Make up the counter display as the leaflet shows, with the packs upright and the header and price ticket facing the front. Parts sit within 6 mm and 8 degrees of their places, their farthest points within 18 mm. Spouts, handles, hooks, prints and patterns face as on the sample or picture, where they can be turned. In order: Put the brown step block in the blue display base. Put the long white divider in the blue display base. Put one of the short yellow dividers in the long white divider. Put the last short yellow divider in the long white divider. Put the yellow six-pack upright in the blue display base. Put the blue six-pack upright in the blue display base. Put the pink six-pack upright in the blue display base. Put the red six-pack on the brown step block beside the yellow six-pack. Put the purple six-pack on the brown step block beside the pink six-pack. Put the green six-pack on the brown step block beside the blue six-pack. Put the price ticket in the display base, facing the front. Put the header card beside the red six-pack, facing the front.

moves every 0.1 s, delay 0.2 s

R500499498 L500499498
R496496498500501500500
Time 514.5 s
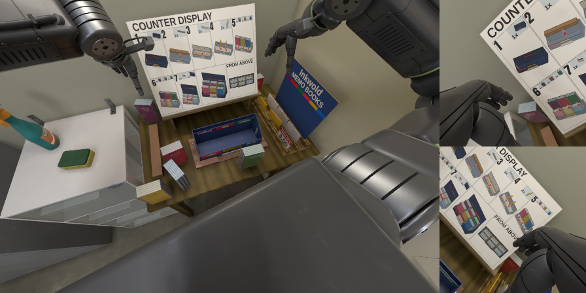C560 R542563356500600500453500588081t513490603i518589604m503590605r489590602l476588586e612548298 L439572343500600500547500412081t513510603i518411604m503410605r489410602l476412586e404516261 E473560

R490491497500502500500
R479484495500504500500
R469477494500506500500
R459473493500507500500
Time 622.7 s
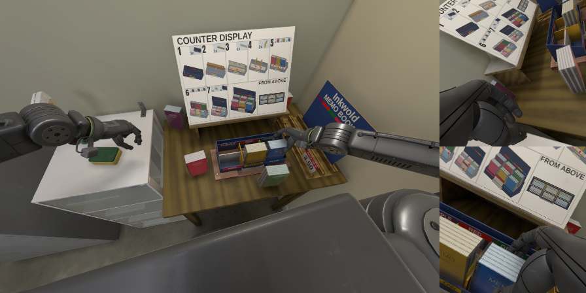C557 R557621330468595495483499599048t513509605i520570605m506569605r492534552l482534548e627551261 L430601315500600500444500417013t513473605i520448606m505448605r492466555l482468550e376536237 E485557

R496469500500499498500l501499502
R482469503498496494500
R463473506496492489500r500500501
R445479507494489486500
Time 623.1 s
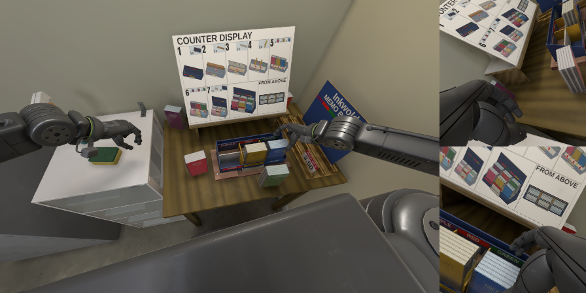C557 R557614330469595495482499598066t513500605i520579605m506579605r492534555l482533549e627551259 L430601315500600500444500417013t513473605i520448606m505448605r492466555l482468550e376536237 E485557

R436484507494487485500
R432488504494487486500
R432491500495487487500e449485581
R432494496496489489500
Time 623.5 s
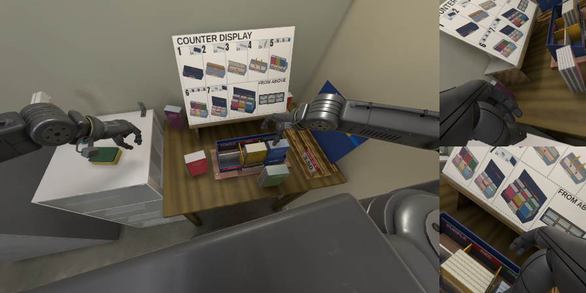C557 R542606332484598487472508596068t513499605i520579605m506579605r492534556l482533550e621549279 L430601315500600499444500417013t513473605i520448606m505448605r492466555l482468550e376536237 E485557

R433497493497492490500
R433500491499495492500
R433503488500498495500e427489549
R434507484501501497500e423480540
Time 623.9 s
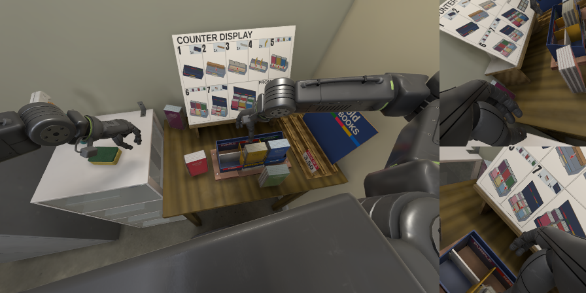C557 R519604331500598480461518590068t513499605i520579605m506579605r492534556l482533550e602543305 L431601315500600500444500417013t513473605i520448606m505448605r492466555l482468550e376536237 E485557

R437510480502504498500e419474532
R441514478503505498500e417477523
R445517476503505499500e420482515
R454520476503504500500e430494508
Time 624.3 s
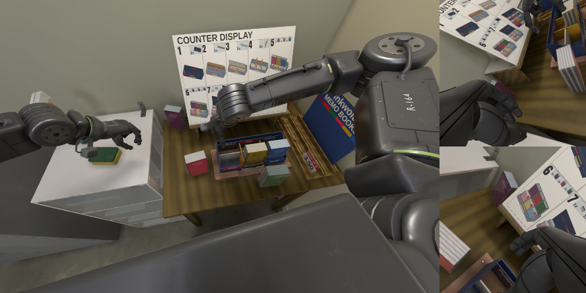C557 R497606326506598480463520591068t513499605i520579605m506579605r492534556l482533550e576538320 L431601315500600499444500417013t513473605i520448606m505448605r492466555l482468550e377536237 E485557

R466520479e449503504
R480516485
hold
R499503497
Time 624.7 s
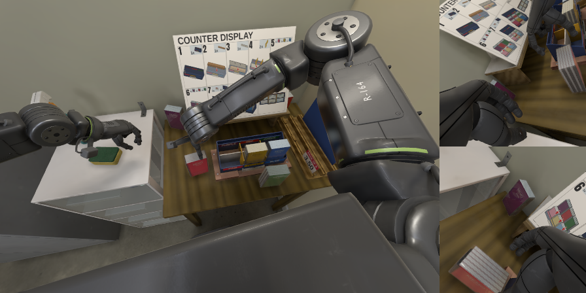C557 R480613318507598483468518593068t513499605i520579605m506579605r492534556l482533550e552534324 L431601315500600500444500417013t513473605i520448606m505448605r492466555l482468550e377536237 E485557

hold
R501500499
hold
R501501499t500502500i500497500m500497500
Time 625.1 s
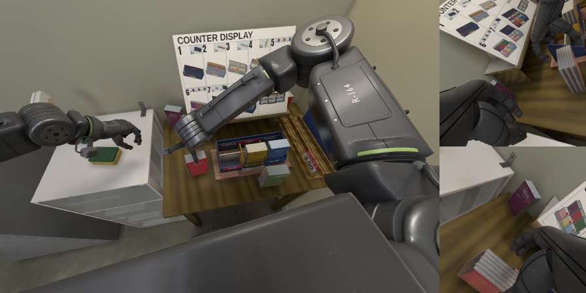C557 R478615316506598484468518593068t513499605i520579605m506579605r492534556l482533550e548535324 L431601315500600500444500417013t513473605i520448606m505448605r492466555l482468550e377536237 E485557

R501508499t500507500i500492500m500492500
R502517499t500511500i500488500m500488500
R502524499t500510500i500488500m500488500
R502524500t500510500i500488500m500488500
R501517499t500510500i500495500m500495500
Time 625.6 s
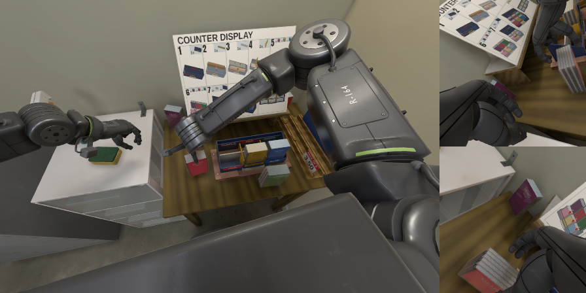C557 R478618316506598483468518593054t513505605i520572605m506571605r492534556l482533550e547537324 L431601315500600500444500417013t513473605i520448606m505448605r492466555l482468550e377536237 E485557

Rt500509500i500495500m500495500
Rt500501499i499498499m499498499
Rt501506498i499495499m499495498r500500498l500500498
Rt501513498i499493499m499493498
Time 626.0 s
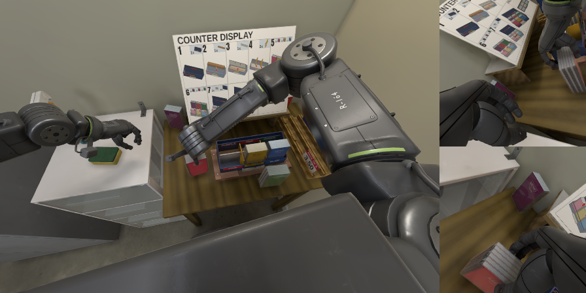C557 R478624316506598483468518593036t513514605i520562605m506562605r492534556l482533550e546542324 L431601315500600500444500417013t513473605i520448606m505448605r492466555l482468550e377536237 E485557

R501500500t501514498m500494499r500500497l501500498
Rt501516498i499492499m500493499l501500498
Rt501516497r500500498
R501495500m500493498r500500498l500500498
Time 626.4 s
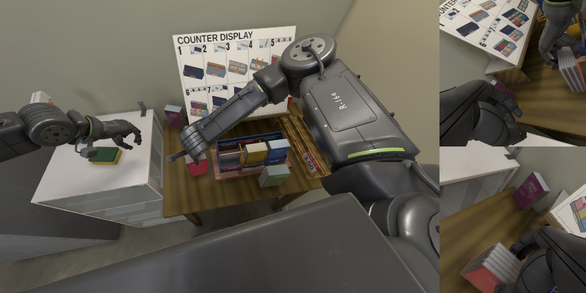C557 R478624316506598484468518593034t513513604i520560605m505560605r492534553l482533548e546542324 L431601315500600500444500417013t513473605i520448606m505448605r492466555l482468550e377536237 E485557

R501486499r500500498l500500498e501488499
R503472497499500499500e504477498
R507457494497501498500r500500498l500500498e504459494
R515448492496503496500e509448490
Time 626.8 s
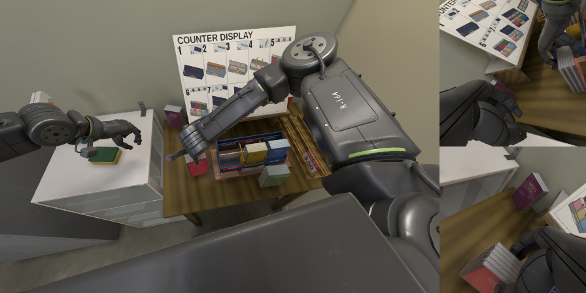C557 R478623316506598484468518593034t513514604i519560606m505560605r492534551l483533546e547541324 L431601315500600500444500417013t513473605i520448606m505448605r492466555l482468550e377536237 E485557

R526444492495504494500e518440485
R539449495495505495500t500515497i500492498r499501498l500501499e534450483
R551459502497506498500e551464482
R560473509500506501500
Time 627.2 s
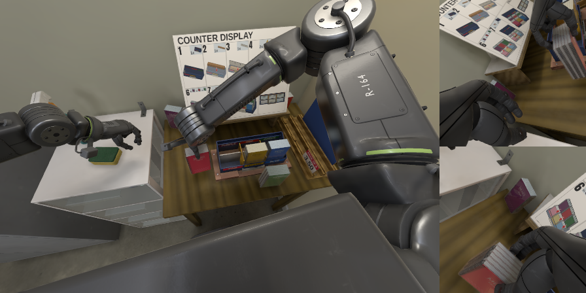C557 R482607314510597480471522593034t513514604i519561606m505560605r492534549l482533544e550525322 L431601314500600500444500417013t513473605i520448606m505448605r492466555l482468550e377536237 E485557

R564486514502506504500
R557498515503505504500
R543507513502504503500
R526510508
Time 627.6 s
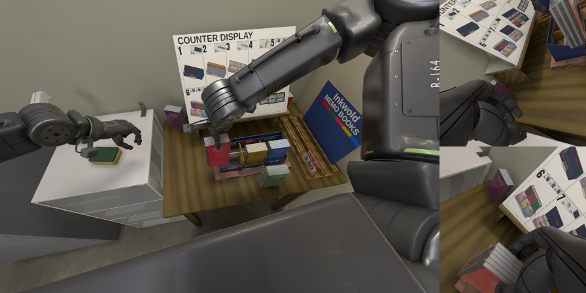C557 R500596317508597478477523595034t512514604i520560605m505560605r491535548l482534543e571517316 L431601315500600500444500417013t513473605i520448606m505448605r492466555l482468550e377536237 E485557

R512507504
R504502501
hold
hold
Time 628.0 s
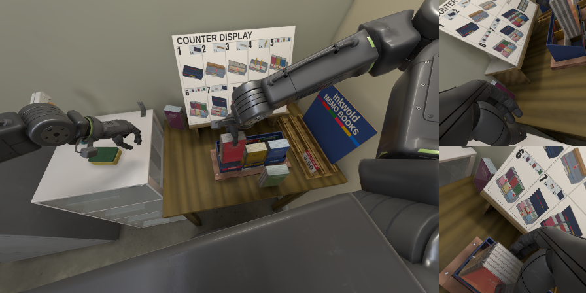C557 R511599321504598479480521596034t512514604i520560605m505560605r491535548l482534543e584521313 L430601315500600500444500417013t513473605i520448606m505448605r492466555l482468550e376536237 E485557

hold
hold
R500502499501502499500t502515497r500501499l500501500
R499505500502502498500
R499507500501502498500
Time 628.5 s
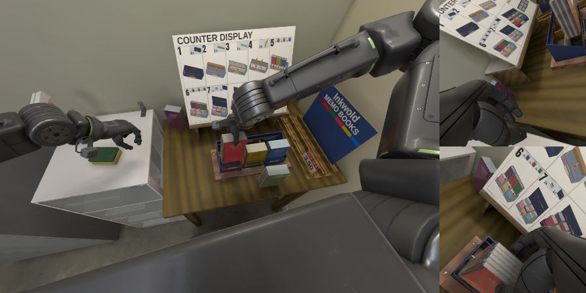C557 R511599321505598479480521596034t512514604i520560605m505560605r491535548l482534543e584521312 L431601315500600500444500417013t513473605i520448606m505448605r492466555l482468550e376536237 E485557

R499507500
R500508499
R501508499501500500500
R503508498502500500500
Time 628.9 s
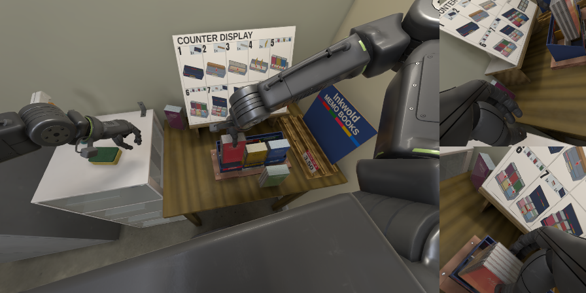C557 R511601321506598480483520596034t513514604i520560605m505560605r491535547l482535543e582522314 L431601315500600500444500417013t513473605i520448606m505448605r492466555l482468550e377536237 E485557

R504509497504500501500
R504510497505500501500
R503510497506500501500
R502507497
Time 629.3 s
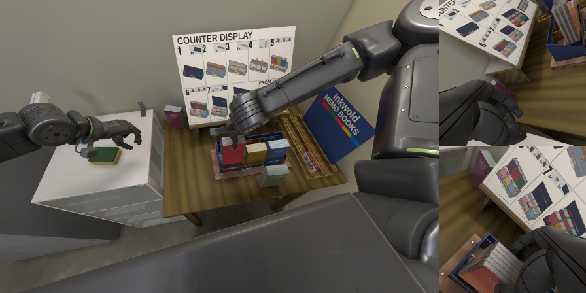C557 R512605321506598482483518597034t513514604i520560605m505560605r491535547l482535543e581524315 L431601315500600500444500417013t513473605i520448606m505448605r492466555l482468550e377536237 E485557

hold
hold
R500499499
hold
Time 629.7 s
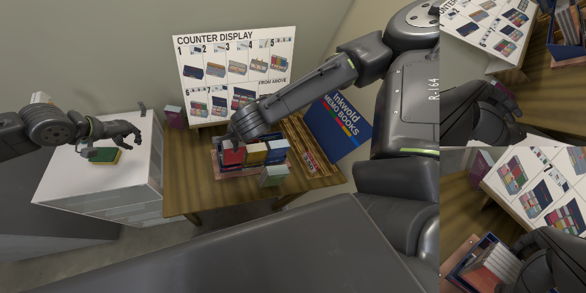C557 R512608321505599487483513598034t513514604i520560605m505560605r491535547l482535543e581526316 L431601315500600500444500417013t513473605i520448606m505448605r492466555l482468550e377536237 E485557

hold
R500504499
R501510499
R501517499
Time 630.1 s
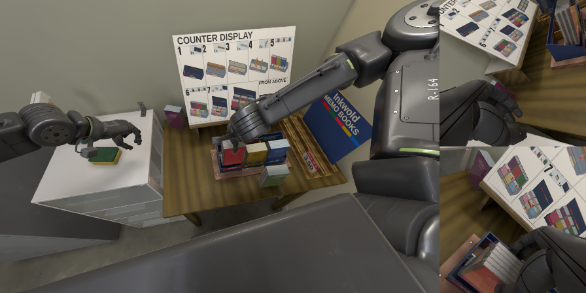C557 R512608321505599487483513598034t513514604i520560605m505560605r491535547l482535543e581526316 L431601315500600500444500417013t513473605i520448606m505448605r492466555l482468550e377536237 E485557

R501521499
R501524499
R501525499
R500520499
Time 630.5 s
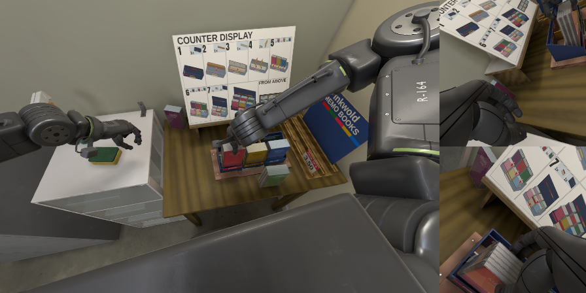C557 R512613321505599487483513598034t513514604i520560605m505560605r491535547l482535543e579530317 L431601315500600500444500417013t513473605i520448606m505448605r492466555l482468550e377536237 E485557

R500514499
R501507499
hold
hold
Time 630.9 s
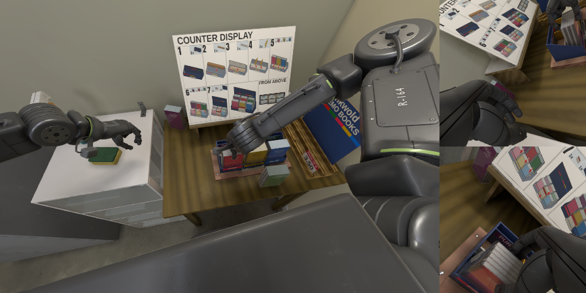C557 R512621321505599487483513598034t513514604i520560605m505560605r491535547l482535543e578535319 L431601315500600500444500417013t513473605i520448606m505448605r492466555l482468550e377536237 E485557

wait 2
R501502499t501508499i499496499m500496499
Rt500499500i500499500m500499500
R501500499i500501500m500501500
R501499499t500499500i500502500m500502500e497498500
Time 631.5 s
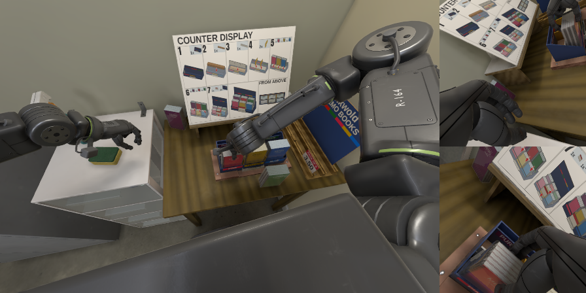C557 R512621321505599487483513598034t513514604i520560605m505560605r491535547l482535543e578536319 L431601315500600500444500417013t513473605i520448606m505448605r492466555l482468550e377536237 E485557

Rt500499500i500503500m500503500e497497500
Rt500498500i500503500m500503500
R500498499t500496500i500507500m500507500r500500502l500500501
R500498499t500498500r500499503l500499504
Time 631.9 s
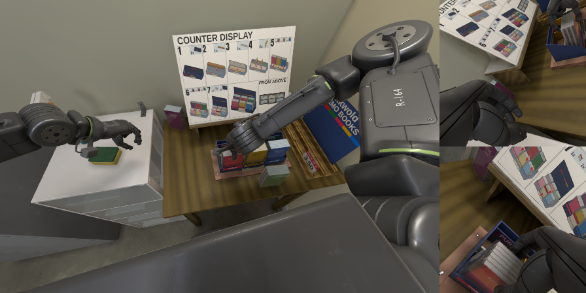C557 R512621321505599487483513598038t513512604i520563605m506563605r491535547l482535543e577535319 L431601315500600500444500417013t513473605i520448606m505448605r492466555l482468550e377536237 E485557

Rr500499506
Rr500499505l500499502
R501494499t500496500i500504500m500504500l500500501
R500484498t500490500i500510500m500510500r500500502l500500501
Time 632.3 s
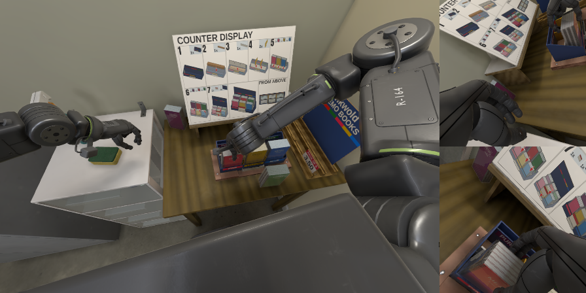C557 R512621321505599487483513598048t513509604i520569605m506569605r492534551l482534546e577535319 L431601315500600500444500417013t513473605i520448606m505448605r492466555l482468550e377536237 E485557

R503475499r500500502
R508471500l501500501
R521473506l501500501e531483482
R538479514500500501500l500500501e552496470
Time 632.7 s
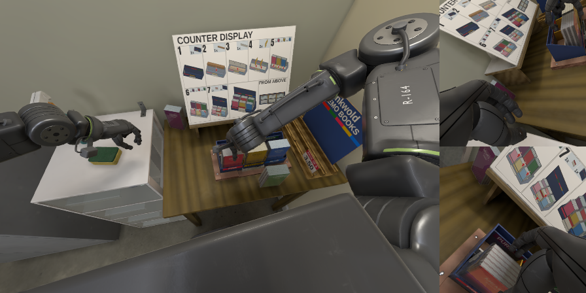C557 R512617321505599488483513598064t513501604i520578605m506578605r492534554l481534548e579532318 L431601315500600500444500417013t513473605i520448606m505448605r492466555l482468550e377536237 E485557

R551485521499499502500l500500501e570515457
R559489525499499502500e575532447
R562489528499499502500e567535442
R562490529499499502500l500500501e554535442
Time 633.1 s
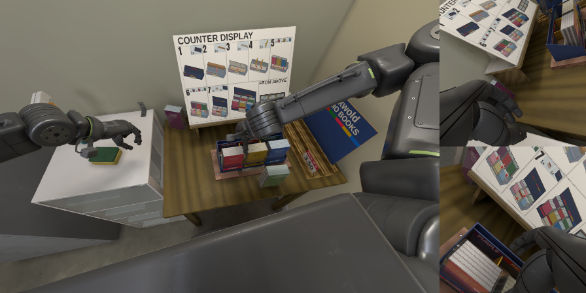C557 R523609325504599487482513597068t513499604i520579605m506579605r492534555l482533549e595531309 L431601315500600500444500417013t513473605i520448606m505448605r492466555l482468550e377536237 E485557

R561490531499499503500e541528446
R559490532499499503500e529520454
R558489534500499503500l501499500
R556490535500499503500
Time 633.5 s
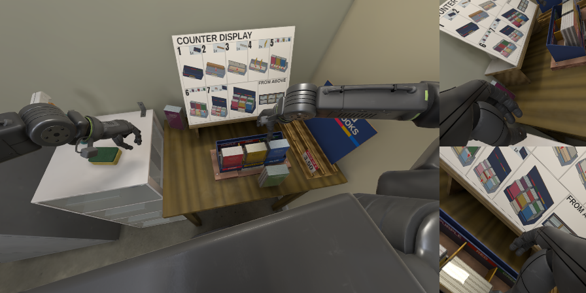C557 R543605336501599485480515597068t513499604i520579605m506579605r492534555l482533550e616543290 L430601315500600500444500417013t513473605i520448606m505448605r492466555l482468550e376536237 E485557

R555490538501499503500
R554490540501499503500
R551489543502499502500
R548490545503499502500
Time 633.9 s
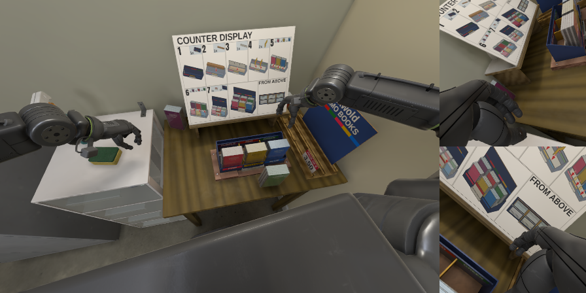C557 R562602349496599484479515597068t513499604i520579605m506579605r492534555l482533550e622547279 L430601315500600500444500417013t513473605i520448606m505448605r492466555l482468550e376536237 E485557

R544490548503499502500
R540492552504499502500
R532494556505499502500e479486537
R523497560505499502500
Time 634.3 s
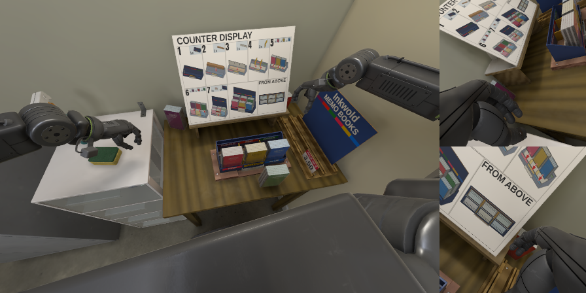C557 R579599365493599486477512596068t513499604i520579605m506579605r492534555l482533550e621546281 L430601315500600500444500417013t513473605i520448606m505448605r492466555l482468550e376536237 E485557

R512502562505499502500
R499510562505499502500
R486522555505499503500
R477533545505499503500
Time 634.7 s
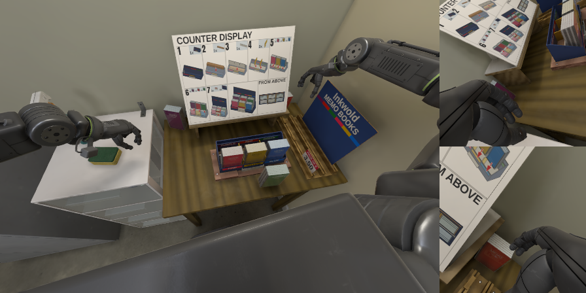C557 R588598385489599490475507597068t513499604i520579605m506579605r492534555l482533550e612542295 L430601315500600500444500417013t513473605i520448606m505448605r492466555l482468550e376536237 E485557

R476540531504499503500
R481539517503499502500
R488531506502499502500
R493518501
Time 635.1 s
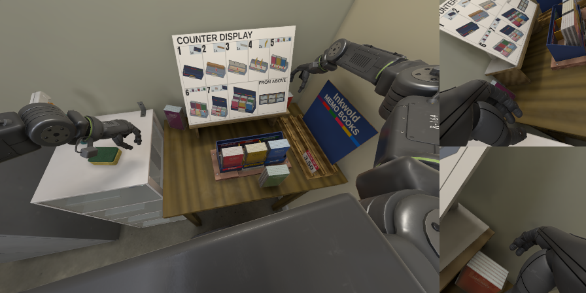C557 R583607402485599494474502596068t513499604i520579605m506579605r492534555l482533550e597548310 L431601314500600500444500417013t513473605i520448606m505448605r492466555l482468550e376536236 E485557

hold
hold
hold
hold
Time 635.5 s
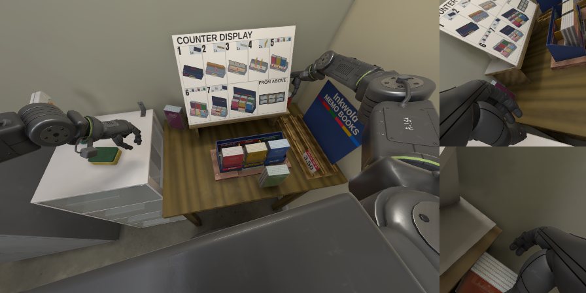C557 R580615404483598496473500596068t513499604i520579605m506579605r492534555l482533550e592554312 L430601314500600500444500417013t513473605i520448606m505448605r492466555l482468550e376536236 E485557

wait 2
R499498498
hold
R499498498
hold
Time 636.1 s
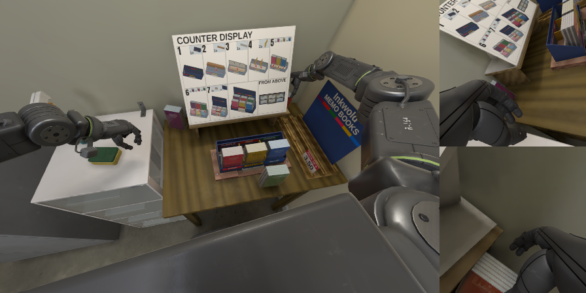C557 R580615405483598496473500596068t513499604i520579605m506579605r492534555l482533550e592554312 L430601315500600500444500417013t513473605i520448606m505448605r492466555l482468550e376536237 E485557

hold
R499507498500501501500t500507500i500494500m500494500
R499516498t500512500i500488500m500489500
R499524498500501502500t500513500i500488500m500488500
R499524498500500502500t500512500i500488500m500488500
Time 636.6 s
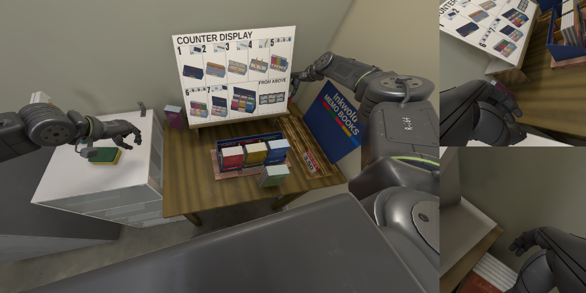C557 R580616404483598496473499596061t513503604i520576605m506576605r492534555l482533550e592554312 L430601315500600500444500417013t513473605i520448606m505448605r492466555l482468550e376536237 E485557

R499517498t500511500i500490500m500489500
R499508498t500503500i499498500m500498500
Rt501508499i499497499m500498499r500500498l500501499
Rt501514497i499494499m499496498l500500498
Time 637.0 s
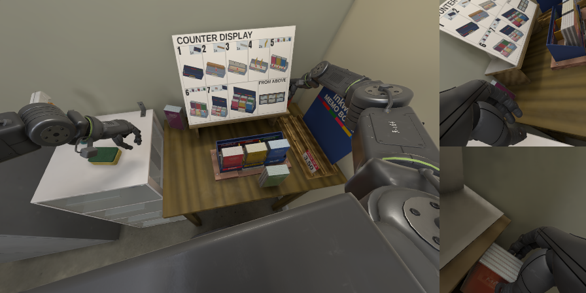C557 R580623404481598496474499596035t513515605i521563606m506563606r492534555l482533550e589560313 L430601314500600500444500417013t513473605i520448606m505448605r492466555l482468550e376536236 E485557

Rm499494498r500500497
Rt500514497i499491499m500492498l501500498
Rr500500498l501501498
Rr500500498
R501499499500501501500r500500498l500500498
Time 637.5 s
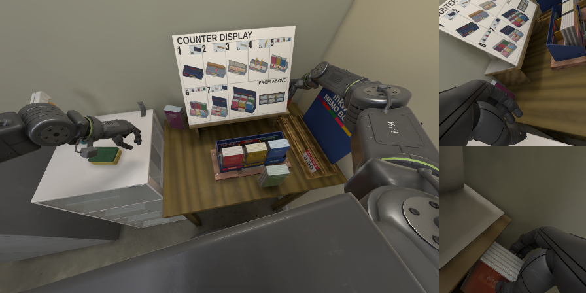C557 R580624404481598496474499596033t513517604i520563605m505563605r492534553l482533548e589560314 L430601315500600500444500417013t513473605i520448606m505448605r492466555l482468550e376536237 E485557

R503498499500503501500
R506496500500505500500t501515497m499494499r500500498l500500498
R509493500501507500500
R510488499501506500500e506489500
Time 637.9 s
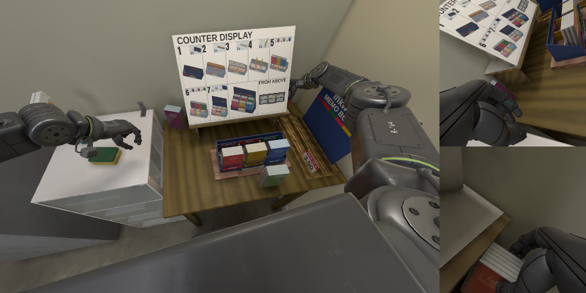C557 R580624405480598496475499597033t512516604i520562605m506562605r492534550l482533545e589560313 L431601315500600500444500417013t513473605i520448606m505448605r492466555l482468550e376536237 E485557

R509481499r500501498l500501499e505486500
R507474497500500500500e506486497
R507468495e510484495
R510461489e519477489
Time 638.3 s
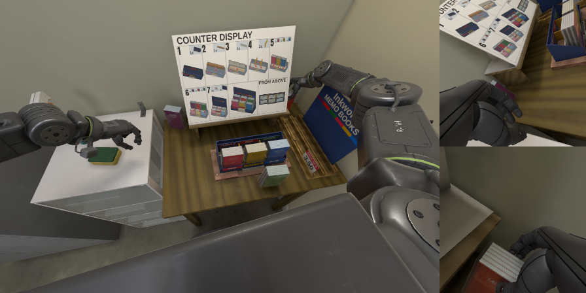C557 R583621405480598498481499598033t512516604i520562606m505562605r492534549l482534544e591557312 L430601314500600500444500417013t513473605i520448606m505448605r492466555l482468550e376536236 E485557

R513453480
R515448470
R515447461500499501500
R513449454
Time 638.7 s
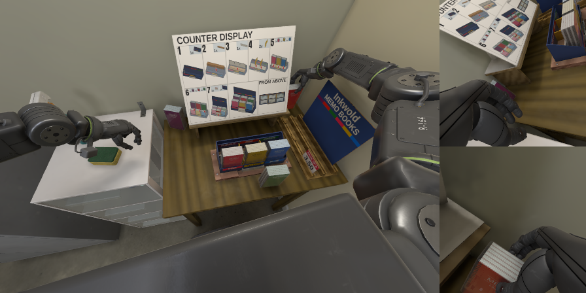C557 R586609402480598497480499598033t512516604i520562606m505562605r492535548l482534543e599549308 L431601314500600499444500417013t513473605i520448606m505448605r492466555l482468550e376536236 E485557

R509451451
R503454448499500502500
R497456446
R490460444499500502500
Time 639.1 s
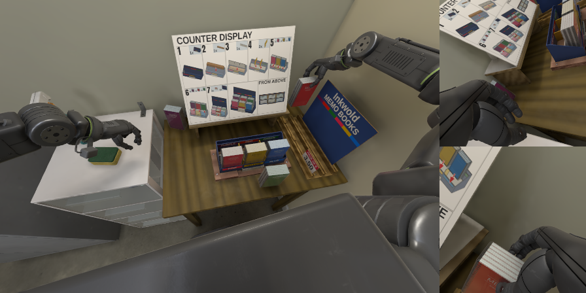C557 R591592389479598498480498598033t512516604i520562606m505562605r492535548l482534543e613542293 L430601315500600500444500417013t513473605i520448606m505448605r492466555l482468550e376536237 E485557

R483464443
R474469444499499502500
R465475446
R457482450
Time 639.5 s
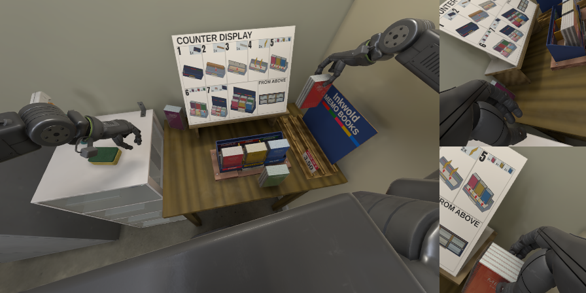C557 R589578370478597497480498598033t512516604i520562606m505562605r492535548l482534543e622546277 L430601315500600499444500417013t513473605i520448606m505448605r492466555l482468550e376536237 E485557

R451489454499500502500
R446496459e501506492
R442502464499500502500e500503500
R439507469499500502500
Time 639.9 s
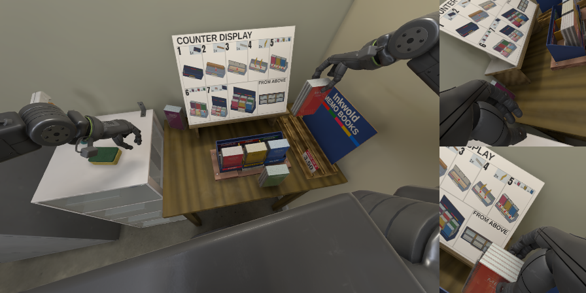C557 R576572353476597497480498598033t512516604i520562606m505562605r492535548l482534543e626550267 L430601315500600499444500417013t513473605i520448606m505448605r492466555l482468550e376536237 E485557

R437512474
R438516478499500502500
R440520482499499503500
R449523487
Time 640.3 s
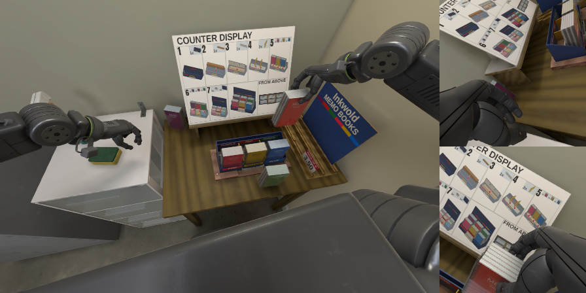C557 R556574342475597497481498598033t512516604i520562606m505562605r492535548l482534543e625550269 L430601315500600500444500417013t513473605i520448606m505448605r492466555l482468550e376536237 E485557

R463523491
R478519494
R489511496500500501500
R496504498
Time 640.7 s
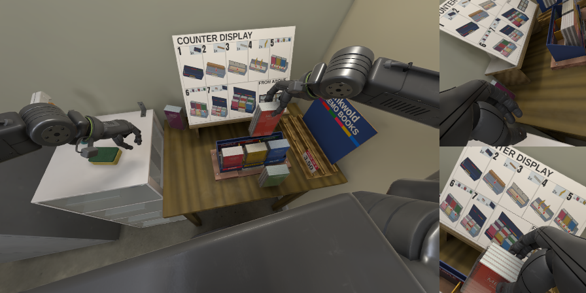C557 R539582337473596496480499598033t512516604i520562606m505562605r492535548l482534543e622545279 L430601315500600500444500417013t513473605i520448606m505448605r492466555l482468550e376536237 E485557

hold
hold
hold
hold
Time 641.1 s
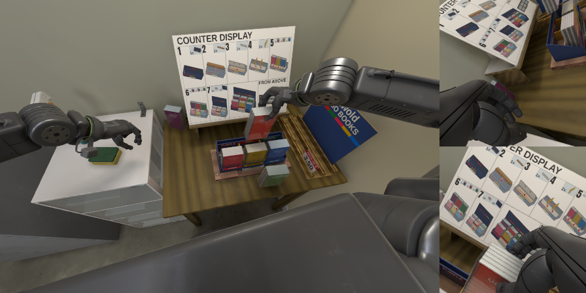C557 R536585336472596496480499598033t512516604i520562606m505562605r492535548l482534543e621544281 L430601315500600500444500417013t513473605i520448606m505448605r492466555l482468550e376536237 E485557

R501499499
R501499500
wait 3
R501503498501501503500
R501508497501501505500
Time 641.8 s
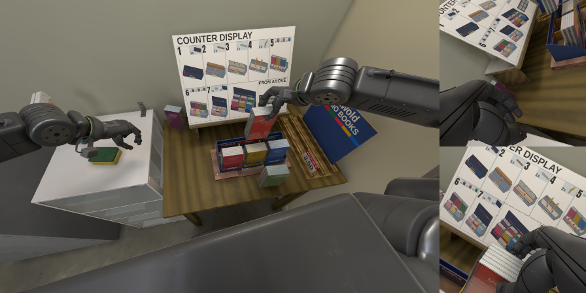C557 R536585336472596496480499598033t512516604i520562606m505562605r492535548l482534543e621544281 L430601315500600500444500417013t513473605i520448606m505448605r492466555l482468550e376536237 E485557

R501515497500501505500
R500521497500501504500
R500525498
R499527498500500502500
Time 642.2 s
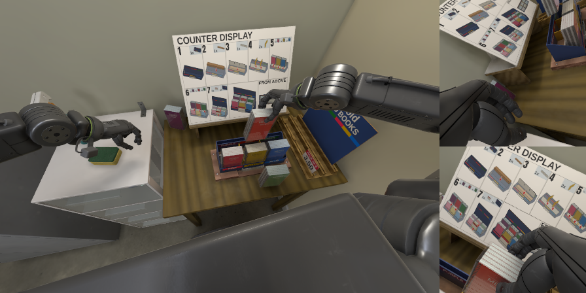C557 R536587336468595496481497598033t512516604i520562606m505562605r492535548l482534543e622546279 L430601315500600500444500417013t513473605i520448606m505448605r492466555l482468550e376536237 E485557

R499523498
R499519498
R500512500
R500509502
